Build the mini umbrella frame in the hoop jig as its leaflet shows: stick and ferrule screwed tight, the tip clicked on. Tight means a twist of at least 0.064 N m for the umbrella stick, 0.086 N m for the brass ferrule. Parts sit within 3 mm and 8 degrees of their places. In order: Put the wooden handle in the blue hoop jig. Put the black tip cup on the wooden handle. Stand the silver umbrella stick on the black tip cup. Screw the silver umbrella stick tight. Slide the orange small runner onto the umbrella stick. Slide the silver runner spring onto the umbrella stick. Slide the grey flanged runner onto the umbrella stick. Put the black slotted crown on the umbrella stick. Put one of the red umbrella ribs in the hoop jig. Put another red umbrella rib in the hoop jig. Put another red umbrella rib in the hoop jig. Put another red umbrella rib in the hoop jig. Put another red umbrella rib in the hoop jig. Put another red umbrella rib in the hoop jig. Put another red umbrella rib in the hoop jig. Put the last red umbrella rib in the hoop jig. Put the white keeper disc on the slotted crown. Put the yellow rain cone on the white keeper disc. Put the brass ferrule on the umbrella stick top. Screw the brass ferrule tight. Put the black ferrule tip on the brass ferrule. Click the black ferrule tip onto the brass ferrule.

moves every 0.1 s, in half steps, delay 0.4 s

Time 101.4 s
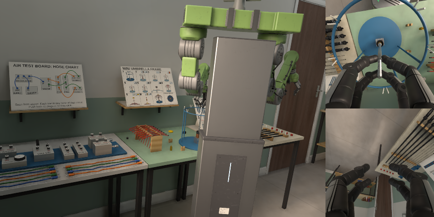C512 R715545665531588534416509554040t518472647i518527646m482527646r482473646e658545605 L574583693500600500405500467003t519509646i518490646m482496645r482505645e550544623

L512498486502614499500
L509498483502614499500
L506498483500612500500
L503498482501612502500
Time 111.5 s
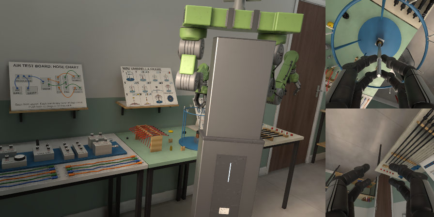C512 R715545665531588534416509554040t518472647i518527646m482527646r482473646e658545605 L572584685501600500582499443003t520508646i518489647m482496645r482506645e546531613

Lt500501500i500498500m500498500r500502500
Lt500502500i500498500m500498500r500502500
Lt499506500i500495500m500493500r500506500
Lm500492500r500506500
Lt499503500i500498500r500506501
Li500501500m500496501
L499500498500496500500
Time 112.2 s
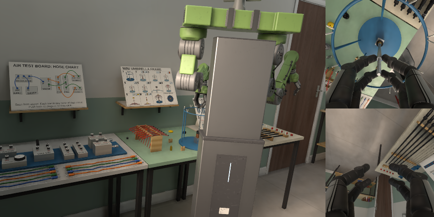C512 R715545665531588534416509554040t518472647i518527646m482527646r482473646e658545605 L572583685501600500582500443009t520511647i518486647m482493646r482509646e546531613

L502500496500474500500
L506498494500450500500
L508498493500438500500
L506498494500440500500t500496500i500504500m500503500r500497500
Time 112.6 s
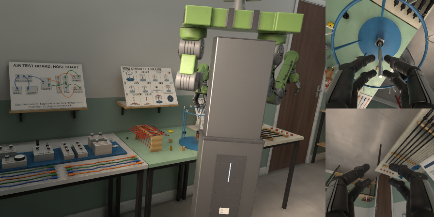C512 R715545665531588534416509554040t518472647i518527646m482527646r482473646e658545605 L572583685501600500582500443017t519516647i518483647m482485646r482515646e546531613

L502498496500462500500t500494500i500506500m500505500r500495500
Lt500494500i500506500m500505500r500495500
Lt500494500i500507500m500506500r500495500
Lt500499499i500501499m500506500r500495500
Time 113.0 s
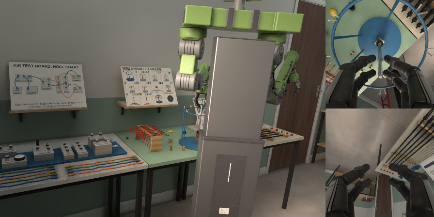C512 R715545665531588534416509554040t518472647i518527646m482527646r482473646e658545605 L574583684500600500595500469016t519516647i518484647m482484647r482515647e547533613

Lm500506500r500494500
Lt500496498i500506498m500502499r500498499
L499500498t500483493i500524489m500518490r500482490
Lt500471485i500540476m500534476r500466476
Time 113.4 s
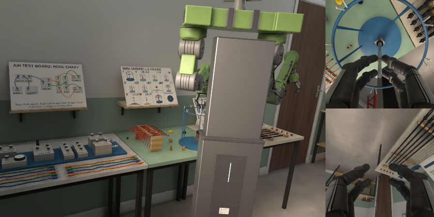C512 R715545665531588534416509554040t518472647i518527646m482527646r482473646e658545605 L574583684500600500599500486007t519511648i518488648m482489647r482511647e547534613

Lt500464476i500548462m500542464r500458465
Lt500466477m500541466
Lt500469479i500546466m500538470r500462470
Lt499474485i500539475m500531479r500469479
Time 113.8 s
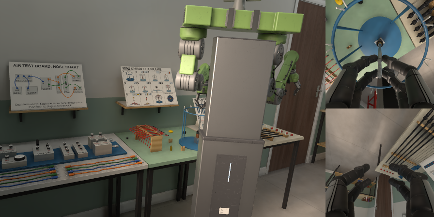C512 R715545665531588534416509554040t518472647i518527646m482527646r482473646e658545605 L574583684500600500599500486005t519510647i518489647m482494646r482506646e547534613

Lt499480490i500532482m500524486r500477486
L496498498500504500500t500484492i500527486m500519489r500481489
L495498499500526500500
L490500499502550499500t500483491
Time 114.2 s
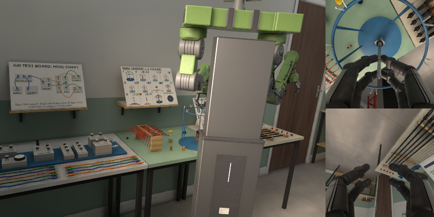C512 R715545665531588534416509554040t518472647i518527646m482527646r482473646e658545605 L574584684500600500599500486003t519508646i518489647m482496645r482505645e547534613

L488500500502562499500
L489498502500560500500t499481490i500529484m500522487r500478487
L492498502500538500500t499480490i500530484m500523487r500477487
Li500531483m500523486r500477486
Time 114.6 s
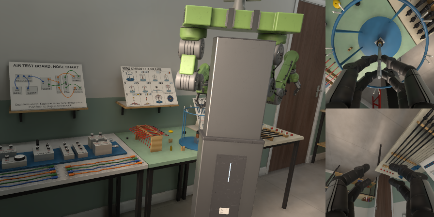C512 R715545665531588534416509554040t518472647i518527646m482527646r482473646e658545605 L574583684500600500598500478004t519509647i518489647m482495645r482505645e547534613

L499498498500502500500t499481490i500529484m500522487r500478487
Lt499477488i500533481m500526484r500474484
Lt499474485i500537476m500530479r500470480
Lt499479488i500531482m500525484r500475484
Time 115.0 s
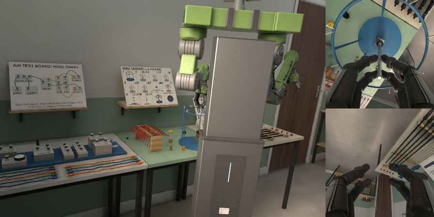C512 R715545665531588534416509554040t518472647i518527646m482527646r482473646e658545605 L572583685500600500582500443003t519509647i518490647m482495645r482505645e546532613

Lt500493497i500511496m500509496r500491496
Lt500501500i500499500m500499500r500501500
Lt500502500i500499500m500499500r500501500
Lt500502500i500498500m500498500r500502500
Lt500502500i500498500m500498500r500502500
Lt499505499i500495499m500494500r500505500
Li500496499m500493500r500506500
Lt499503500i500498499m500493501r500506501
hold
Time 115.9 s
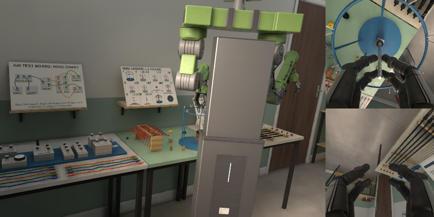C512 R715545665531588534416509554040t518472647i518527646m482527646r482473646e658545605 L573583685500600500582500443008t520512647i518487648m482493646r482508646e546532613

L498500497500496500500r500503501
L500500496500474500500
L504500495500450500500
L509498495500438500500
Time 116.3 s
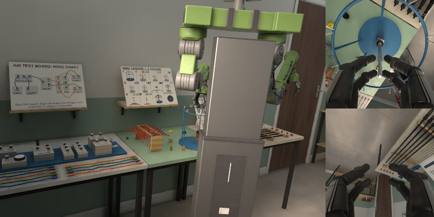C512 R715545665531588534416509554040t518472647i518527646m482527646r482473646e658545605 L573583685500600500582500442016t519516646i518484647m482487646r482513646e546532613

L507498496500440500500t500497500i500503500m500502500r500498500
L504498495502462499500t500494500i500505500m500504500r500495500
Lm500505500
L498500497500498500500t500494500i500505500m500505500r500495500
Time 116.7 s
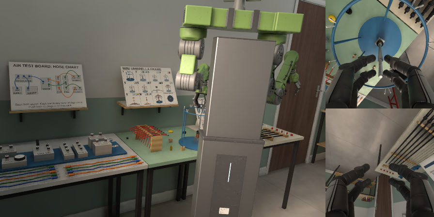C512 R715545665531588534416509554040t518472647i518527646m482527646r482473646e658545605 L573584685500600500591500458016t519516647i518484647m482485646r482516646e547533613

Lt500499500i500501500m500505500r500495500
Lm500505500r500495500
Li500500499m500505500r500495500
Lt500492497i500510497m500507497r500492497
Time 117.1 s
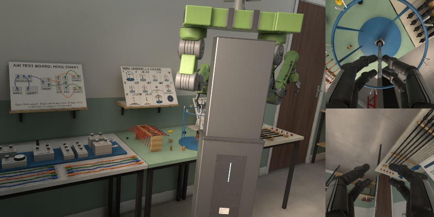C512 R715545665531588534416509554040t518472647i518527646m482527646r482473646e658545605 L574584684500600501599500486008t519512647i518487647m482488646r482512647e547534612

Lt500479489i500528485m500525485r500475485
Lt500469480i500542471m500538470r500462470
Lt500466477i500545465m500541465r500459465
Li500545465m500540467
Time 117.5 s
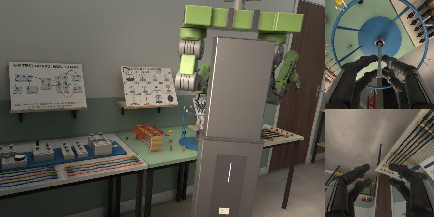C512 R715545665531588534416509554040t518472647i518527646m482527646r482473646e658545605 L574583684500600500599500486008t519511647i518487647m482493647r482507647e547534613

Lt499468478
Lt499473483i500540473m500534475r500465474
L497498499500504500500t500479489i500533481m500527483r500473483
L493498500500526500500t500485493i500524488m500519490r500481489
L488498500500550500500
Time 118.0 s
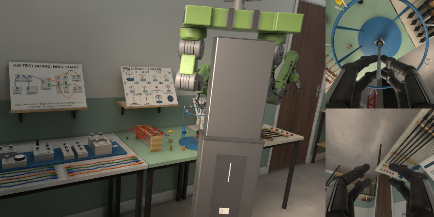C512 R715545665531588534416509554040t518472647i518527646m482527646r482473646e658545605 L574584684500600500599500486003t519508646i518489646m482495645r482504645e547534613

L488498500502562499500
L491498501502560499500
L494498501500538500500t499483491i500525487m500521488r500479488
L496498500500516500500t499482490i500526486m500522487r500478487
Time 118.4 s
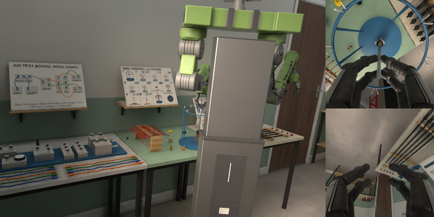C512 R715545665531588534416509554040t518472647i518527646m482527646r482473646e658545605 L574584684500600500598500479004t519509646i518489646m482495645r482505645e547534613

Lt499484492i500524488m500519489r500480489
Lt499481490i500528485m500524486r500476486
L498498497t499484492i500524488m500520488r500479488
Lt500494498i500509497m500507497r500493497
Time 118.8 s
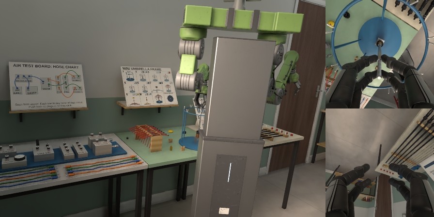C512 R715545665531588534416509554040t518472647i518527646m482527646r482473646e658545605 L572584685500600500582500443004t519509646i518489646m482495645r482505645e546532613

Lt500501500i500499500m500499500r500501500
Lt500501500i500499500m500499500
Lt500502500i500498500m500498500r500502500
Lt500502500i500498500m500498500r500502500
Lt499505499i500495499m500493500r500507500
Lt499507500i500493500m500490501r500510501
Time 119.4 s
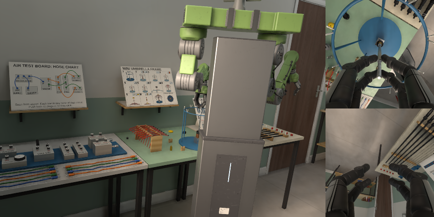C512 R715545665531588534416509554040t518472647i518527646m482527646r482473646e658545605 L572583685500600500582500442007t520510647i518488647m482494646r482507646e546532613

Lt499506500i500495500m500491501
Li500498500m500494501r500506501
hold
Lm500498500
Lr500501500
